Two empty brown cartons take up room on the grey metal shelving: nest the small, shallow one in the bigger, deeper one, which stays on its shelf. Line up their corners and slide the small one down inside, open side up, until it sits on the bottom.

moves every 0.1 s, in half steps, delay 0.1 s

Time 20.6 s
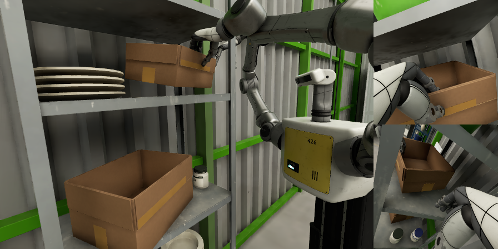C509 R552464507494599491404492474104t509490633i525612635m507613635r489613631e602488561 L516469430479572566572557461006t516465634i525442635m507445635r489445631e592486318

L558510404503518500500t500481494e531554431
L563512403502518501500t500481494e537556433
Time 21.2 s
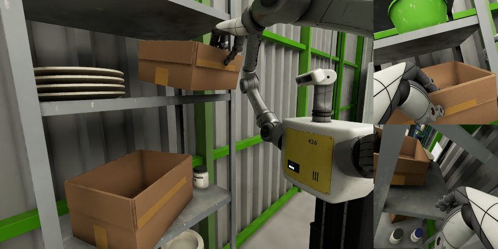C509 R552463507494599492404492474104t509490633i525612635m507613635r489613631e602489561 L533473401488571569565558451006t516465634i525442635m506445635r489445631e606502298

L557520398500508500500t499481494e563546456
L557522398500508500500t499481494e566544461
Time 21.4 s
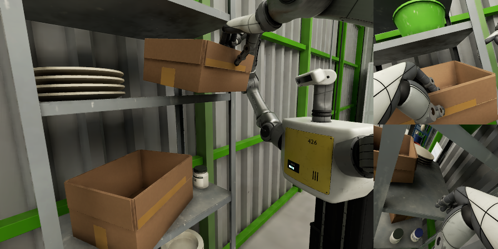C509 R552463507494599491404492474104t509490633i525612635m507613635r489613631e602489561 L538476391490571570563558449006t516465634i525442635m506445635r489445631e613507293

L557526398t499481493e569544465
L553534403500504497500t499481493e565544470
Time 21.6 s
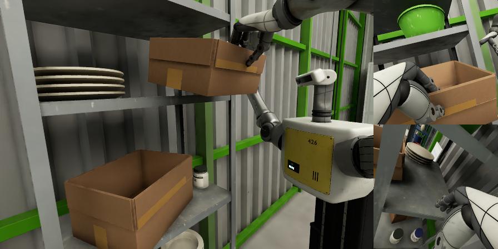C509 R552463507494599492404492474104t509490633i525612635m507613635r489613631e602489561 L542478383491571570562559448006t516465634i525442636m506445635r489445631e617509291

L544554416495500494500t499481493e566540475
L533574433490496490500t499481494e568528484
